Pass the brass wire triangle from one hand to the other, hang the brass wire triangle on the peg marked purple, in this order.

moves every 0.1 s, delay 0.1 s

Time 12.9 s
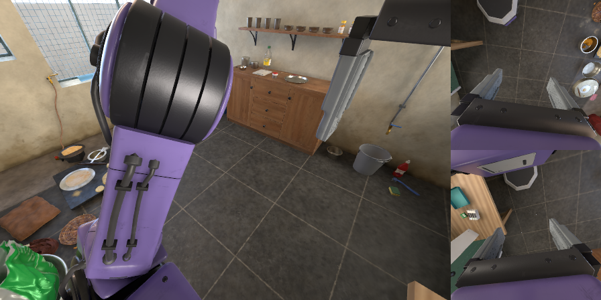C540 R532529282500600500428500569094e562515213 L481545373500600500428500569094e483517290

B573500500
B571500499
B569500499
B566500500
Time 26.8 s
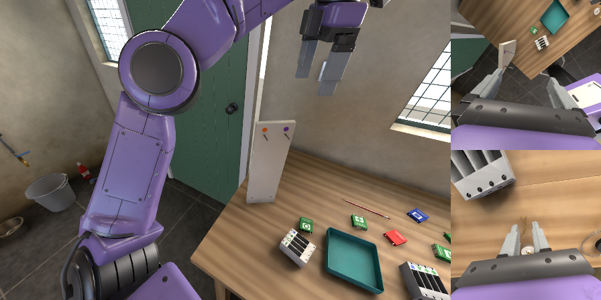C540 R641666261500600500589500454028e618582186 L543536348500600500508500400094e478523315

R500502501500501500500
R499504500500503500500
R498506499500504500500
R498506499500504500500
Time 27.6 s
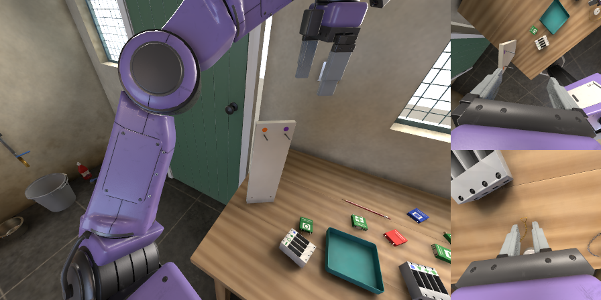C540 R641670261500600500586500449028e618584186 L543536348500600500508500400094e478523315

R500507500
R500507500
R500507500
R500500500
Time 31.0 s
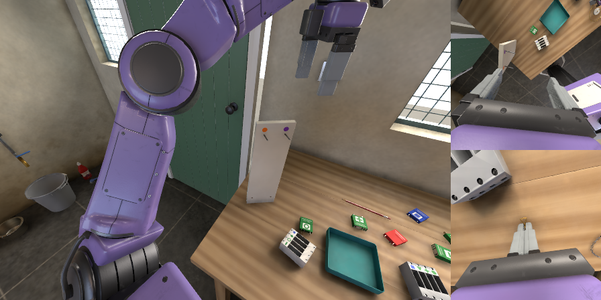C540 R640671260500600500586500448003e618584186 L543536348500600500508500400094e478523315

hold
hold
R498477499502500500500 L501504500500500500460
R495454497504499500500 L501509500500500500460
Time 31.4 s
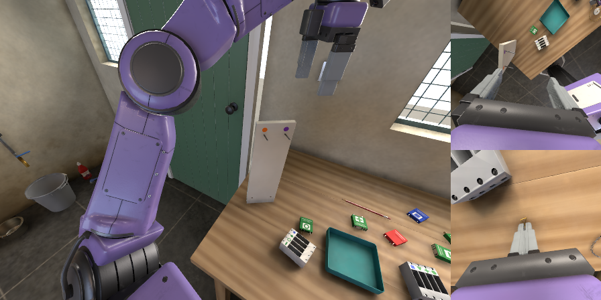C540 R640671260500600500586500448003e618584186 L543536348500600500508500400094e478523315

R492437495507499500500 L501511499500500500460
R490436493508499501500 L500510499500500500460
R489436492509498501500 L501509499500500500460
R488436492509498501500 L502509500
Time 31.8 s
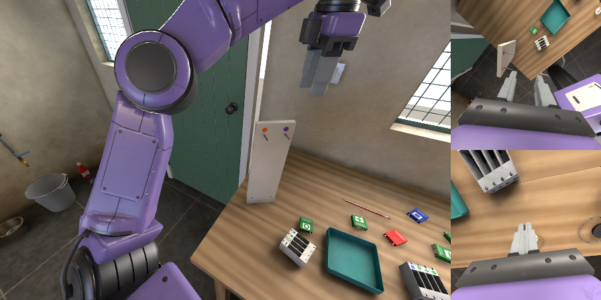C540 R638652259500600508586504449003e616578176 L544540348500600500508500400023e476523317

R487436491510498501500 L502508500
R487436491511498502500 L501507500
R486435491512498502500 L500507500
R486436492513498501500 L501508500
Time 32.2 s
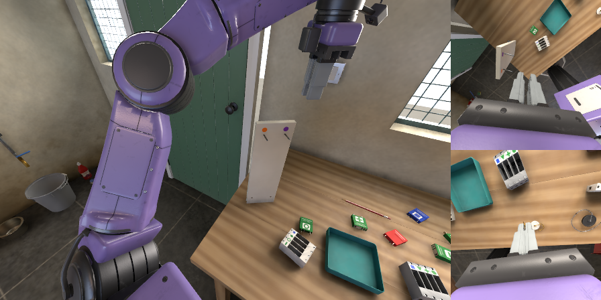C540 R633629256499598521587511453003e611575163 L544543348500600500508500400013e474524318

R485437495513498501500 L501508500
R484440498514498501500 L501508500
R481444505515498501500 L501507500
R477449512516498501500 L501508500
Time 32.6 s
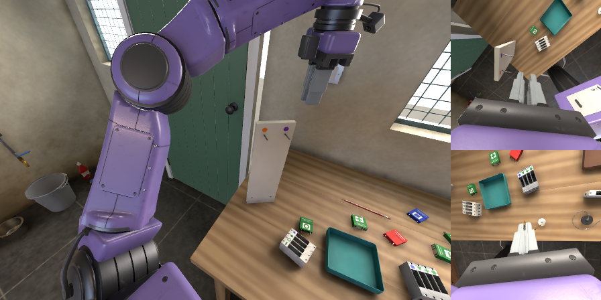C540 R628606254498593537588519457003e607575155 L545546348500600500508500400013e473524320

R472455522516499502500 L501508499
R468460531517499502500 L501508500
R464467538517499502500 L502508500
R462471543518499501500 L501508501
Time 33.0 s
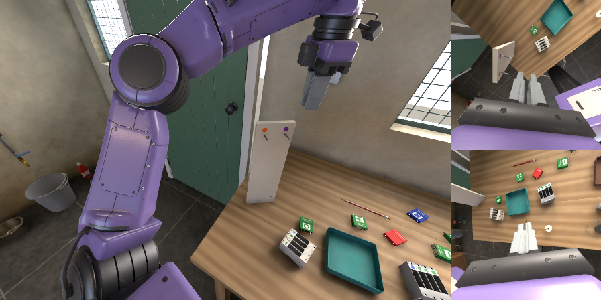C540 R619588261496584555589528463003e606574154 L545549348500600500508500400013e472525321

R460475545519500501500 L501508500
R460477547519500501500e508494515 L501508500
R460481547519500502500e509494519 L501508500
R460484547519499502500e510495522 L501508499
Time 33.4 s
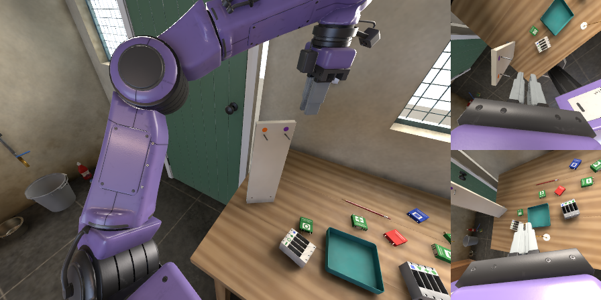C540 R605579277496569572588536471003e608570159 L546552348500600500508500400013e471525322

R460487547519500501500 L501508500
R459489547519500501500 L501508500
R459491548519500501500 L501508500
R459493547518499501500 L501508500
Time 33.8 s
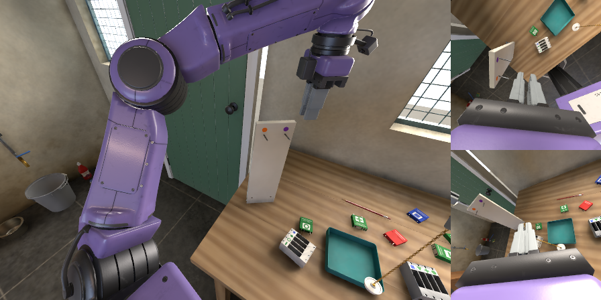C540 R590573294495551586588543480003e612567169 L546555348500600500508500400013e470526323

R459495547517499501500 L502508500
R459497547516499501500 L502509500
R459500547516499501500 L501510500
R459503547515500501500 L500512501
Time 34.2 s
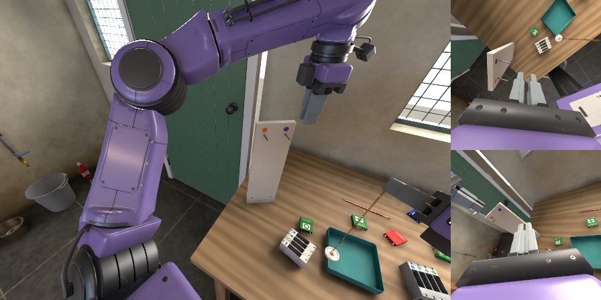C540 R576571312494532594588547490003e615564185 L547558348500600500508500400013e470527324

R459507547514500501500e500523566 L500514502
R459511547513500501500 L500517502
R460516547512500501500 L500520503
R460520546511500501500 L500523504
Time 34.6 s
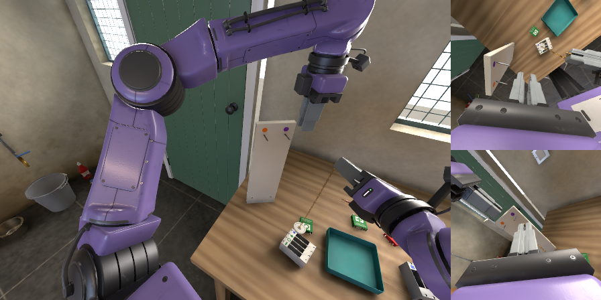C540 R561574329493516598587549498003e616570208 L547563348500600500508500400013e468528326

R460522546511500501500 L500524504
R461522544510500501500 L500523504
R473516530 L499515503
L499507501
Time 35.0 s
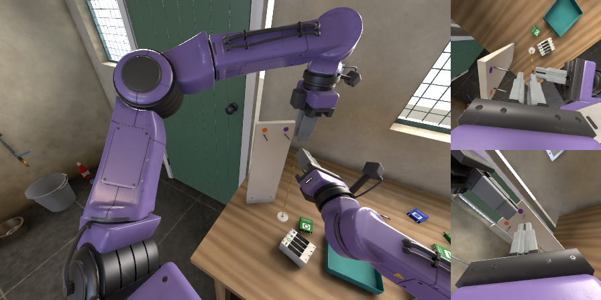C540 R546581346492503600586550505003e608583230 L547572349500600500508500400013e467531329

L500501499
R501501498501500500500
hold
R500501501
